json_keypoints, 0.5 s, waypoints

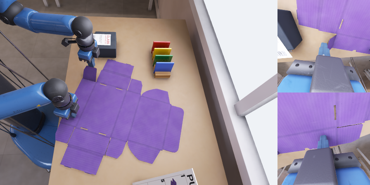R 320 -77 15, 0 0 -100, -12 -99 0, 0. L 350 165 74, 0 1 -100, -12 -99 -1, 0. Base. Camera 586 -326 769, 1 48 -88, 99 13 8
{"right": {"points": [320.1, -76.1, 134.8, 321.5, -66.6, 14.8, 319.0, -86.5, 14.9]}, "left": {"points": [350.7, 164.3, 193.6, 349.2, 155.6, 73.5, 351.7, 175.4, 73.7]}, "base": [0.0, 0.0, 0.000]}

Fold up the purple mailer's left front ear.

{"right": {"points": [320.3, -76.8, 129.7, 321.6, -66.5, 9.7, 319.1, -86.7, 9.7]}, "left": {"points": [343.1, 108.0, 177.6, 342.1, 97.9, 57.7, 344.4, 117.8, 57.6]}, "base": [0.3, 0.1, 0.000]}
